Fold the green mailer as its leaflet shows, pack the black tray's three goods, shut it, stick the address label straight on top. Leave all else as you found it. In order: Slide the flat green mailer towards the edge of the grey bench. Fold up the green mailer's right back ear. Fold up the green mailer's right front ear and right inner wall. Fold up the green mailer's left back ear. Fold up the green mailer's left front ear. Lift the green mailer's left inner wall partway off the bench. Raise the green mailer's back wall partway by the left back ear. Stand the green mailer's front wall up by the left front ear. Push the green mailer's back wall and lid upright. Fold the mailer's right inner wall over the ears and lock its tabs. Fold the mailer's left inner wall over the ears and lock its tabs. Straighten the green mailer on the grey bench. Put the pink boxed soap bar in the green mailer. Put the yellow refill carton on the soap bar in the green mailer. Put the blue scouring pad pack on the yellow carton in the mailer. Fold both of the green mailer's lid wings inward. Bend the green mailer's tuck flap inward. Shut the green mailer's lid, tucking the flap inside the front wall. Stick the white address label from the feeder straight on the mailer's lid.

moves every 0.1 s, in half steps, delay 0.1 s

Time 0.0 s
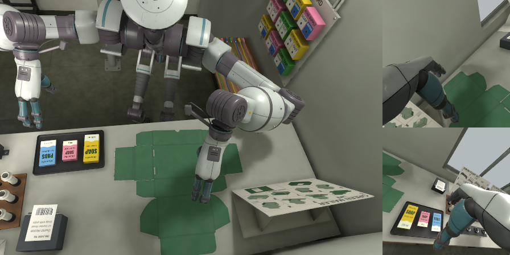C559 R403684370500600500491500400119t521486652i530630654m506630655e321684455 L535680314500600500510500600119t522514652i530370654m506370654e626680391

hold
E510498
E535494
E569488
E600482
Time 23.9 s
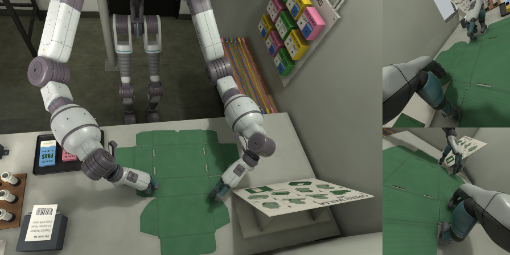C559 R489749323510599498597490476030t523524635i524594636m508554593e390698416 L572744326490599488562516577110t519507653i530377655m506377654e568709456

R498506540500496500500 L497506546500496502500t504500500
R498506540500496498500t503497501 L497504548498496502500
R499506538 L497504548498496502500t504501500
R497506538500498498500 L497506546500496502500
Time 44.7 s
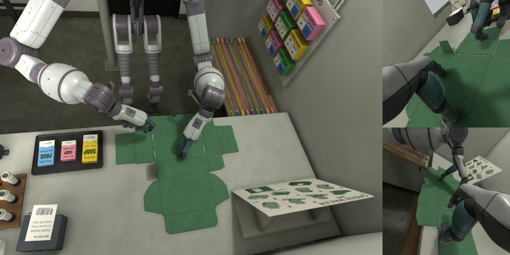C559 R479740386510599498598489482030t524523635i524593637m508554593e350703441 L536746377499600497543503590119t522513651i530371654m506370655e557740501

R502550509
R507546495
R505536497
Lm500502501
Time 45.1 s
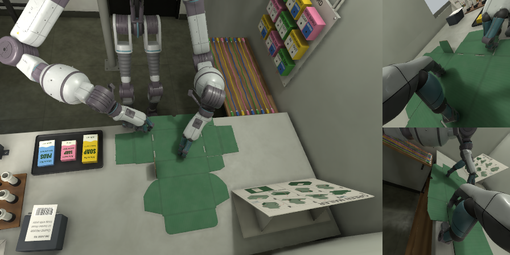C559 R478749389510599499598490482030t524523635i524593637m508554593e348706446 L536746377500600497543503590119t523513651i530371654m506370655e557740501

R500508498
R501508496
hold
Rt501498501
Lm500501501
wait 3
Rt501498502 Lm500501500
R504506499
R512504500t500497502
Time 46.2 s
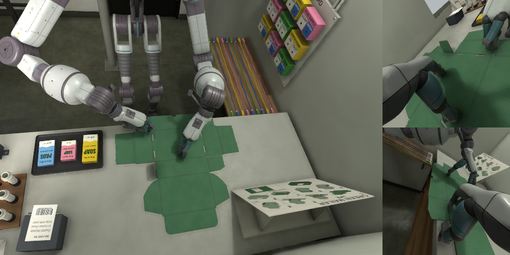C559 R478750389510599499598490482030t524524634i524593637m508554593e348707446 L536746377500600497543502590119t522512651i530371654m506370654e557740501

R518504501
R520506502
R516502499 Lm501502502
R511496498t501501500
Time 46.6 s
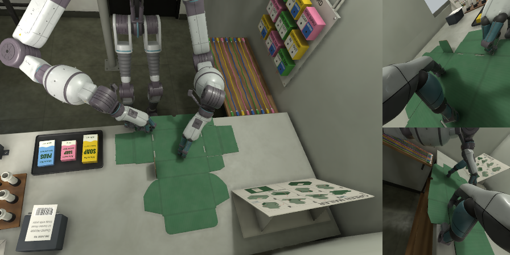C559 R481749390510600499598490482033t523521636i524593637m508554593e350708445 L536746377500600498543502590119t522512651i530371654m505369654e557740501

R509492498
R508488500t502503498
R510484500t502504498
R512484500t502505497 Lt504496501
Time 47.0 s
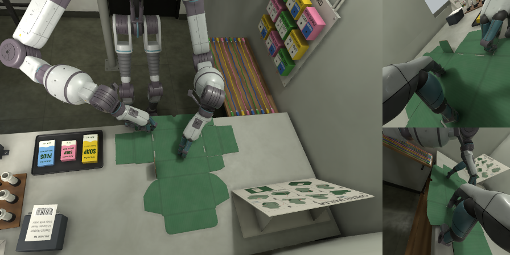C559 R481747390510599499598490483034t523519637i524593637m508554593e351707445 L536746377500600497543502590119t522513651i530371654m506370654e557740501

R514484499t502506497
R516484499
R513482498t500501500
R511480498t499499501
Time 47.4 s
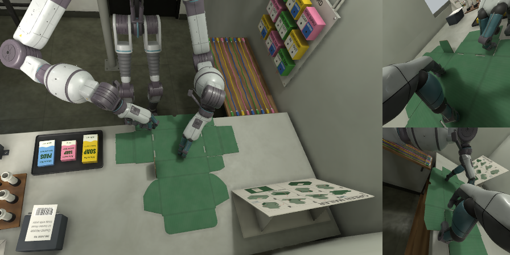C559 R484743390510599499598490483029t525525634i524593637m508554593e352707443 L536746377500600497543502590119t523512651i530371654m506370654e557740501

R515478499t499498501e507492485
R518478499
R526478501
R534478504
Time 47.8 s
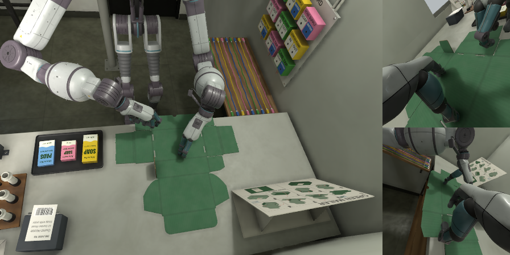C559 R487738391510599498598490482030t524523635i524593637m508554593e354706440 L536746377500600497543502590119t523512651i530371654m506370654e557740501

R540484505 Lm500501502
R546498505
R550510503
R552518504
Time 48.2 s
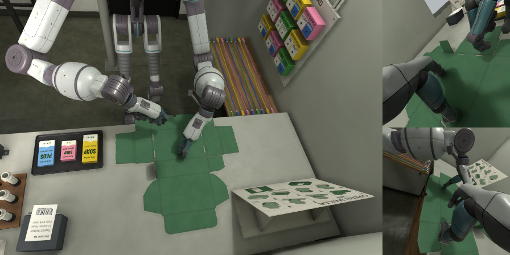C559 R495735392510599499598490482031t524523635i524593637m508554593e361707436 L536746377500600497543503590119t523512651i530371654m506370655e557740501

R550524505 Lm499501501
R548528505
R544532504
R538538503
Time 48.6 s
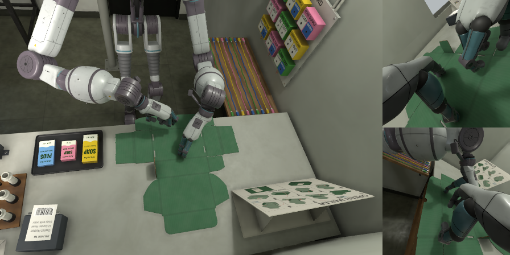C559 R506739394510599499598490482031t524523635i524593637m508554593e370712435 L536746377500600497543503590119t523512651i530371654m506370655e557740501

R530540502
R520536500 Lm500501500
R510528500 Lm500501500
R504516499 Lm500501500
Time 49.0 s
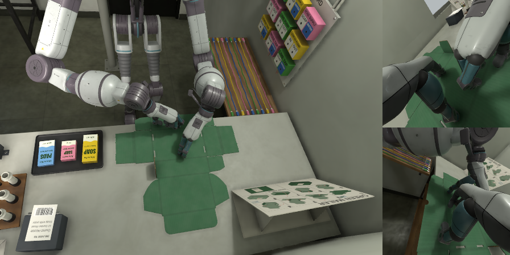C559 R512746395510599499598490482031t524523635i524594637m508554593e376715436 L536746377500600497543503590119t523512651i530371654m506370655e557740501

R491490494 Lm500500501
R471454490
R451436489
R439446486
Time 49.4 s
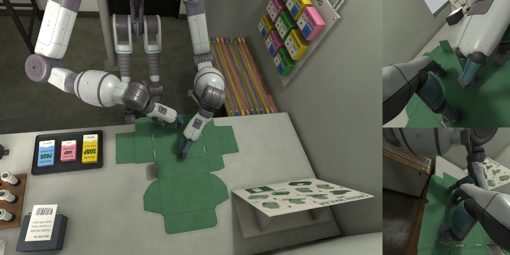C559 R510743395510599498598490482031t524523635i524594637m508554593e374714436 L536746377500600498543502590119t523512651i530371654m506370654e557740501

R439450486
R449438488
R463442479501496494500t498497505i498503505
R475464463501488484500t498497506i498504507
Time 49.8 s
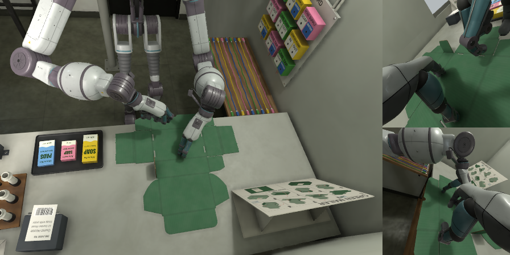C559 R497730393511599498598489482031t524523635i524594637m508554593e363707435 L536746377500600498543502590119t523512651i530371654m506370654e557740501

R477482451501482476500t498497505 Lm500501502
R478488445499482471500t499499502
R472494444499484471500t500499502i500500501
R461506446498488477500
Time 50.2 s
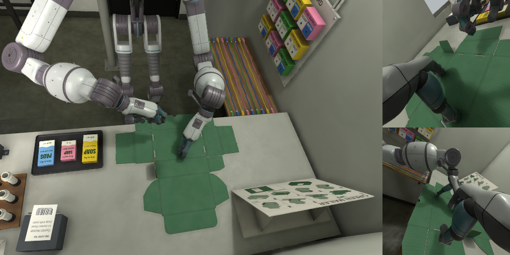C559 R493723384527596499596473493036t522519641i523598644m508554593e357704436 L536746377500600497543502590119t523512651i530371654m506370655e557740501

R447520447498494487500t501499501
R432532449501498494500
R422540451
R419544452 Lm500500501
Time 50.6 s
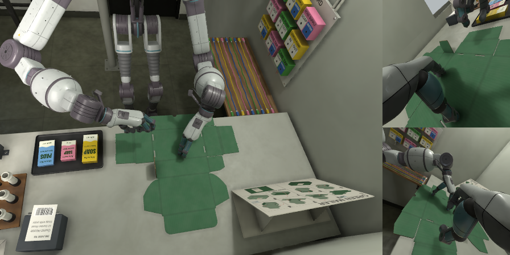C559 R482726374538593500593462499037t523518643i523598644m508554593e352705440 L536746377500600497543503590119t523512651i530371654m506370655e557740501

R421542453500500502500
R422542451e478490510
R438532460e483490505
R471518480
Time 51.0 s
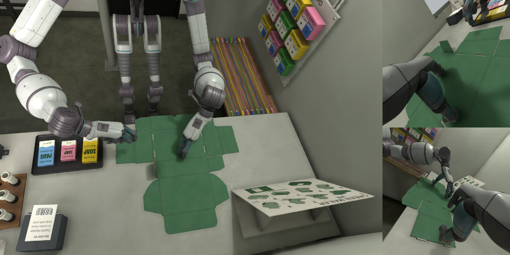C559 R464734364538593500593462500037t523518643i523598644m508554593e347704444 L536746377500600497543503590119t523512651i530371654m506370655e557740501

hold
Lm499500500
hold
hold
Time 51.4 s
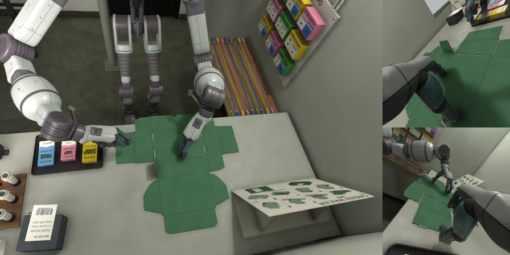C559 R461736362537593500593463500037t523518643i523598644m508554593e346703444 L536746377500600497543503590119t523512651i530371654m506370655e557740501

R501504496 Lm500500501
R501506494
R503506493
hold
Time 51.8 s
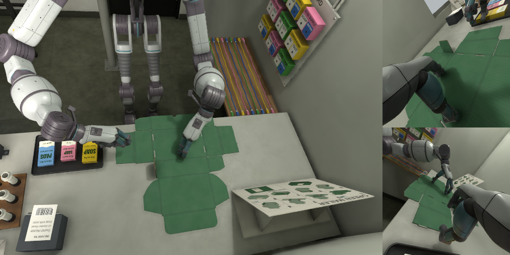C559 R461736362537593500593463500037t523518643i523598644m508554593e346703444 L536746377500600498543502590119t523512651i530371654m506369654e557740501

R501504496
hold
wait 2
R505524497
R507544497
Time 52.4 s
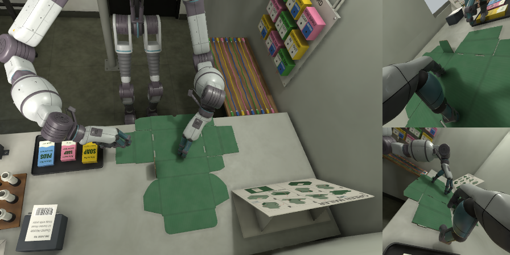C559 R461736361537593500593463500037t523518643i523598644m508554593e346703444 L536746377500600498543502590119t523512651i530371654m506370654e557740501

R506550499 Lm500501502
R505540497
R503524496
hold
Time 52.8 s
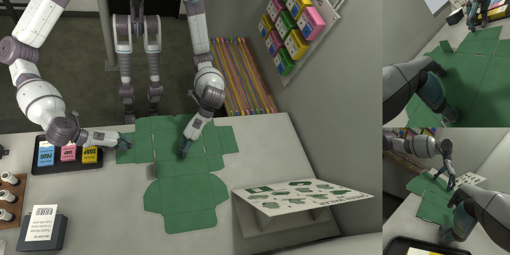C559 R462745361537593500593463499036t523520642i523598644m508554593e349707445 L536746377500600497543502590119t523512651i530371654m506370655e557740501

hold
Rt500497501
Rt500496501
hold
Lm500501501
Rt500495502
hold
Rt500494502
R498498498 Lm500501500
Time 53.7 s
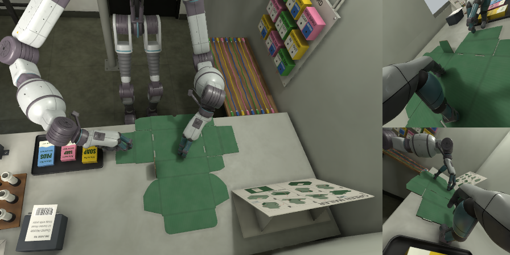C559 R462745361537593500593463499035t522520642i523598644m508554593e349706445 L536746377500600497543503590119t523512651i530371654m506370655e557740501

R496464499
R509440494502502502500t501502495i501498495
R550444483502508511500t501507496i500498500
R590466476503512519500t501512498i501491499m500500498e547478436
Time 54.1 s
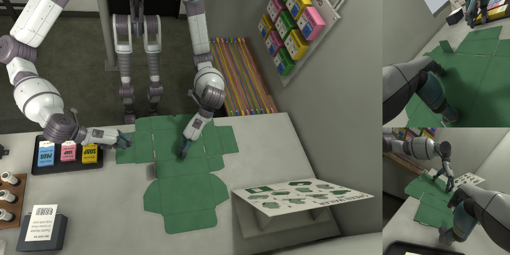C559 R462738361536593500593464499039t523516642i523597643m508554593e347704444 L536746377500600498543502590119t522512651i530371654m506370654e557740501

R605474471502514523500t501502496i501498496m500500501
R603474471502516523500t500504499i501496498m500500499 Lm501501502
R601472472502516523500t501511497i502490497m500500497
R582480485500514520500t500499498i500502498m500500501
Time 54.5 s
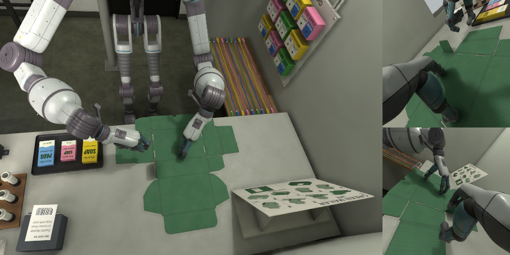C559 R482731356521598499597479489028t524524637i524592639m508554592e361700429 L536746377500600498543502590119t523512651i530371654m506370654e557740501

R541500520499508514500t500501499i500499498m501500500
R498522555501504506500t500496497i500502497m500500503
R470532574t500497497i500502497m500500501
R462536582t500495499i499505499 Lm499501501
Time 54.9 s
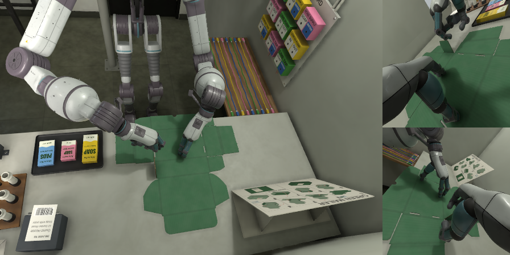C559 R491730360510600499598490482024t524528636i525589637m509554592e367698424 L536746377500600498543502590119t523512651i530371654m507370654e557740501

R461538586i499505501
R461540586e434506557
R460540584e435500555
R466542571
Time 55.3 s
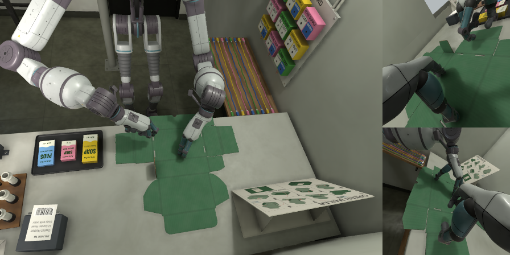C559 R482737379510599498598489481030t524523635i524593637m509554593e353702436 L536746377500600498543502590119t523512651i530371654m506370654e557740501

R487548538
R502548509
R507546495
R505538497
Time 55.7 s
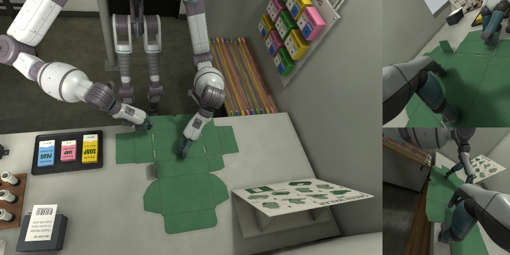C559 R478746389511599498598489481031t524523635i524594637m509554593e347704444 L536746377500600497543502590119t522512651i530371654m506370654e557740501

hold
hold
R501510496
hold
Rt501499502
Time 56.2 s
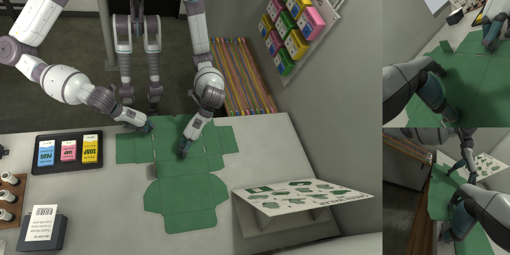C559 R479750389510599499598490482030t523523634i524594637m509554593e348705444 L536746377500600498543502590119t523512651i530371654m506370654e557740501

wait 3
Rt501498502
hold
R505510497
R512508500
R518508501 Lm501501502
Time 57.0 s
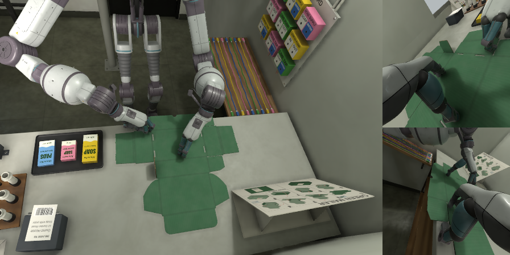C559 R479749389510600499598490482031t524523635i524594637m509554593e348705444 L536746377500600498543502590119t522512651i530371654m505370654e557740501

R522508500
R518504499
R514500499
R511496498t502502500 Lm501501501
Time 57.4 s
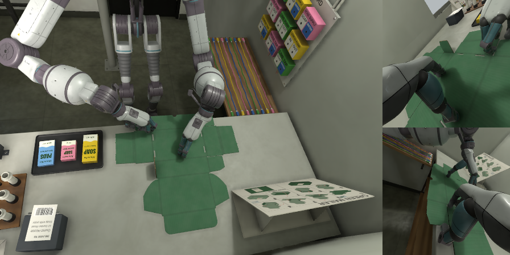C559 R482749390509600499598491482034t523519637i524594637m509554593e350706443 L536746377500600497543503590119t522512651i530371654m506370655e557740501

R511490498500502498500t503504498
R512486500
R512484500t503506497
R513484498t502505497
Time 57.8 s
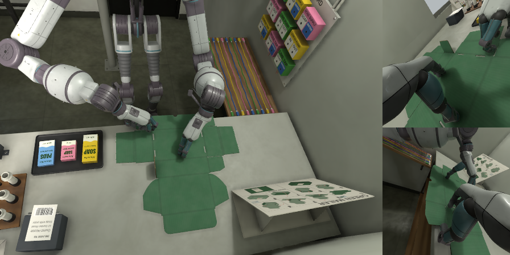C559 R483746390510600498598490482034t524519637i524594637m509554593e350705443 L536746377500600497543503590119t523512651i530371654m506370655e557740501

R514482499t502506496 Lm500501500
R518480499
R522480500t501506496
R518480499t499500500 Lm500501501
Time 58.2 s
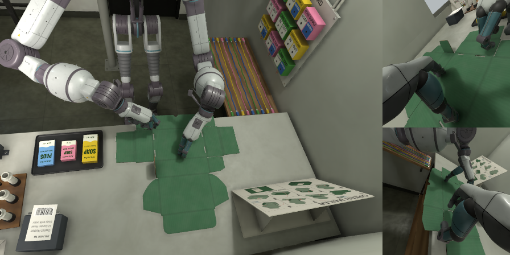C559 R485742390510599499598490481029t526525634i524594637m509554593e352705441 L536746377500600498543502590119t522512651i530371654m506369654e557740501

R518478501t498498501
R524476501t498497502
R532476502
R540484504
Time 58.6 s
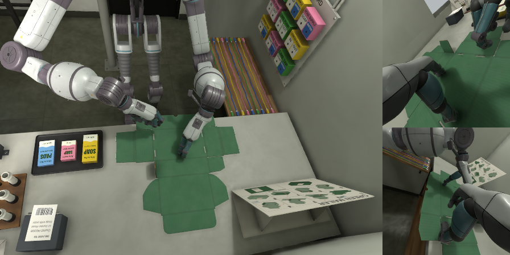C559 R490736391510599498598490481030t524523635i524594637m509554593e355705438 L536746377500600498543502590119t522512651i530371654m506369654e557740501

R548500505
R550512503
R552518504 Lm500502502
R550522505
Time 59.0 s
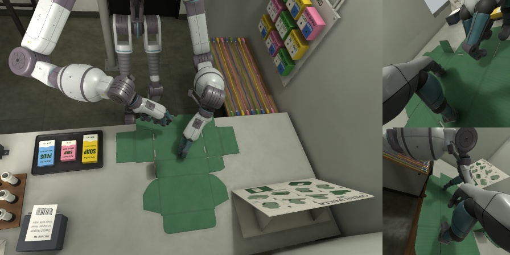C559 R500736393510599499598490481031t524523635i524594637m509554593e363707435 L536746377500600498543502590119t522512651i530371654m506369654e557740501

R548528505
R544532504
R538538503
R530540502
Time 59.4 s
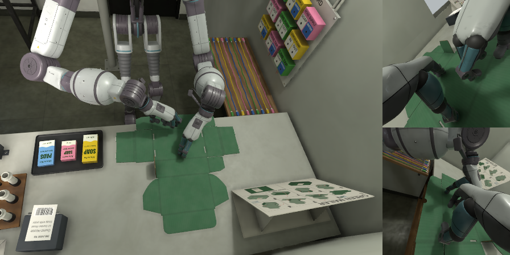C559 R510742394510599499598490481031t524523635i524594637m509554593e372712434 L536746377500600497543502590119t522512651i530371654m506369655e557740501

R520538500
R511528498 Lm500502501
R504516499
R491490496
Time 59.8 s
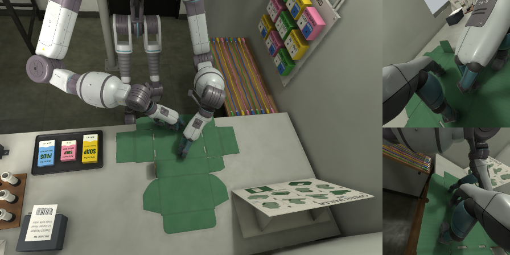C559 R513748395510599499598490481031t524523635i524594637m509554593e376715435 L536746377500600497543502590119t522512651i530371654m506369655e557740501

R471454492
R452436487
R439446486
R439450488
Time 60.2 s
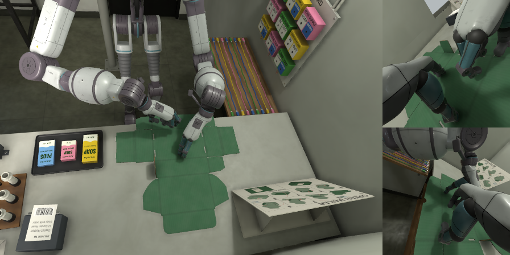C559 R506738394510599498598489481031t524523635i524594637m509554593e371712434 L536746377500600498543502590119t522512651i530371654m506369654e557740501

R449438488
R463440479501496494500t498497505i499503505
R473462462499488484500t498497506i499504507
R477484451499482475500t498498505i499503506 Lm500503501
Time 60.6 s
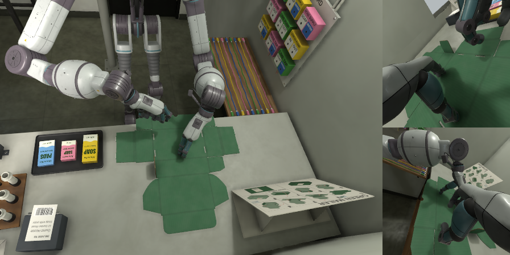C559 R496726391514599498598486484034t523521638i523596640m509554593e361705433 L536746377500600498543502590119t522512651i530371654m506369654e557740501

R477488447499480471500t499499502
R472494444499484471500t500499502
R461504446500488478500
R447520449501492486500t501499501
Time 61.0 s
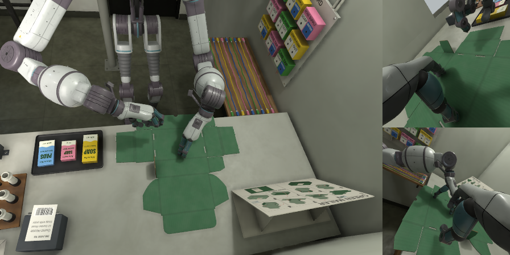C559 R491723380534594499594466496036t522519642i523598644m509554593e355703436 L536746377500600498543502590119t522512651i530371654m506369654e557740501

R432532450 Lm500503502
R422540451e466490520
R419542452
R419542452
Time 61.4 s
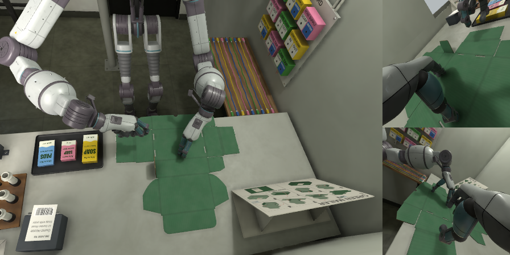C559 R476729370538593500593462499037t523519643i523598644m509554593e350703441 L536746377500600497543502590119t522512651i530371654m506370655e557740501

R421542453
R438534462
R471518480
hold
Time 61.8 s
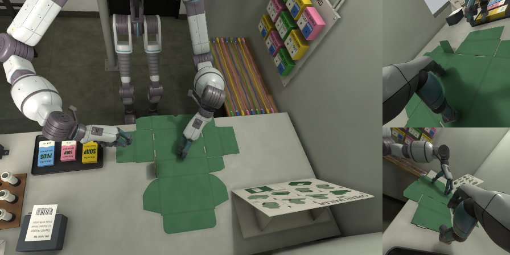C559 R461736362538592500592462499037t523518643i523598644m509554593e345702444 L536746377500600497543503590119t522513651i530371654m506370655e557740501

R503502496
hold
hold
R502524498
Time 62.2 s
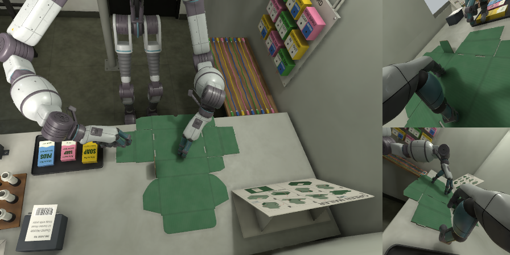C559 R461736362538593500593462499037t523518643i523598644m509554593e345702444 L536746377500600497543503590119t522513651i530371654m506370655e557740501

R506544499 Lm500503501
R507550497
R505540497
R502524498
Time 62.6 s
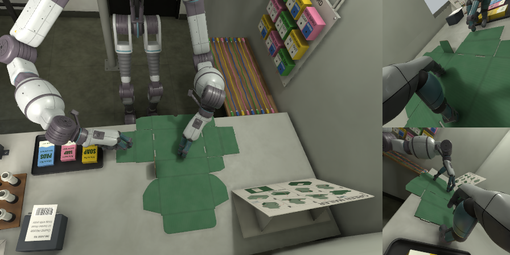C559 R462744362538593500593462499037t523519643i523598644m509554593e347705445 L536746377500600497543502590119t522513651i530371654m506370654e557740501

hold
R502510498500500500500t501497501
Rt501496501
hold
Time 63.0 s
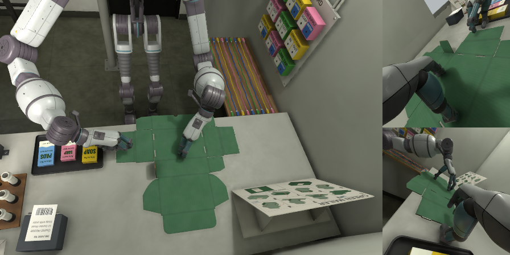C559 R462745362537593500593463499035t522521642i523598644m509554593e348705446 L536746377500600498543502590119t522512651i530371654m506369654e557740501

R503510496t501495502
hold
Rt501494502
hold
Rt501493502
R502494500
R499460504500502498500t501492502e480480498
R515440499502506502500t501503494i501497495
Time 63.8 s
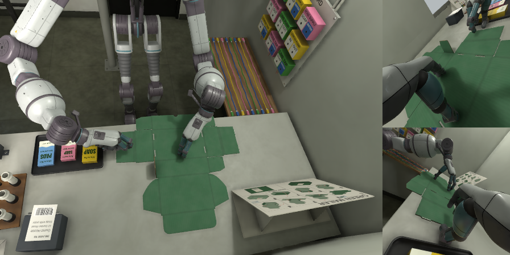C559 R462744362537593500593463499038t523518643i523598644m509554593e347705445 L536746377500600498543502590119t522512651i530371654m506369654e557740501

R554446484502512513500t500508496i500498500
R592468475504514521500t500514497i501490498m500500498
R604474469504514523500t500503496i500499496m500500501
R604474469502514523500t500505499i501495498m500500499 Lm501503502
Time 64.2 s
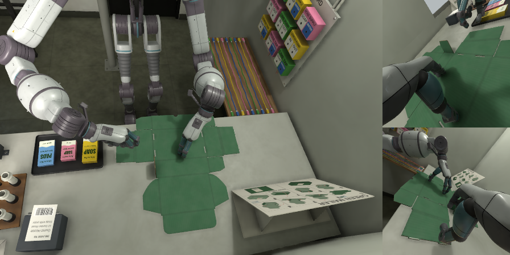C559 R471733360529596499595471491031t523523640i523594643m509554592e351700437 L536746377500600497543502590119t522512651i530371654m505369654e557740501

R599474470502514523500t501512497i502489497m500500497
R578482488501512518500t500498498i500502498m500500501
R536502523500508512500t500501499i500499498m500500499
R497522558t501495497i500505497m500500502 Lm500503501
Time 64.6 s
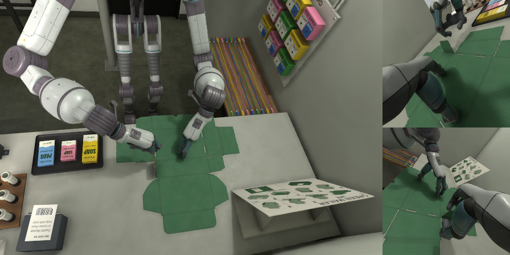C559 R491728355513599499597487482017t524532636i525585638m509554591e368696423 L536746377500600497543503590119t523513651i530371654m506370655e557740501

R471532578500502502500t500495499i499504499
R462538584i499505500e433512551
R462538584 Lm500503501
R464538585
